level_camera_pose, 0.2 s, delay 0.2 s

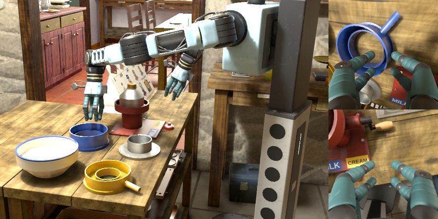R 45 512 1680, -35 93 14, 37 -1 93, 28, tips 18 -23 131, 19 22 131, -19 22 131, -19 -22 131. L -259 548 1478, -2 97 -26, 12 26 96, 29, tips 19 22 131, 19 -23 131, -19 -23 131, -19 23 131. Base. Camera 631, 1 33 94, 100 -2 0
R511628670465593514537499593028t500500500i500500500m500500500r500500500 L435637620498597474512526596029t500500500i500500500m500500500r500500500 B500500500

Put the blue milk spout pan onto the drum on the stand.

R509635657454588489476500597028
